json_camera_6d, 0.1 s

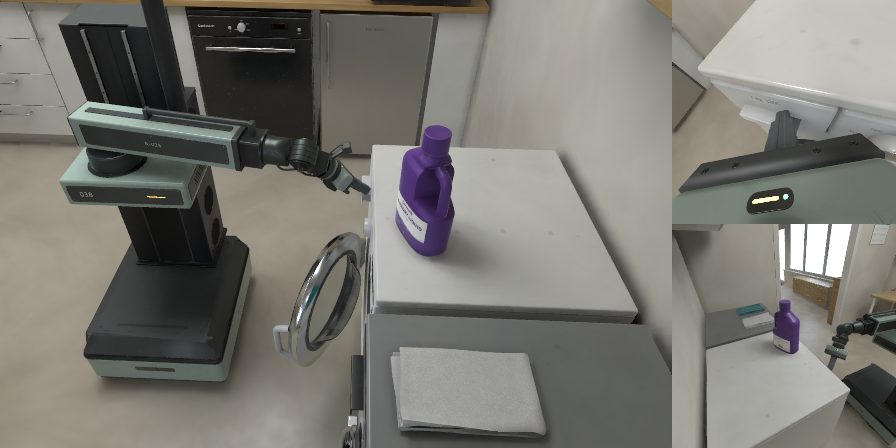R 84 -102 1383, 64 28 71, 46 60 -65, 0. Camera 1656, 1 -73 -68
{"arm": {"position": [0.084, -0.102, 1.383], "rotation": [0.614, -0.746, -0.257, 0.457, 0.602, -0.655], "gripper": 0.000}}

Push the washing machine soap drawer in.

{"arm": {"position": [0.076, -0.100, 1.376], "rotation": [0.598, -0.758, -0.260, 0.476, 0.597, -0.646], "gripper": 0.000}}
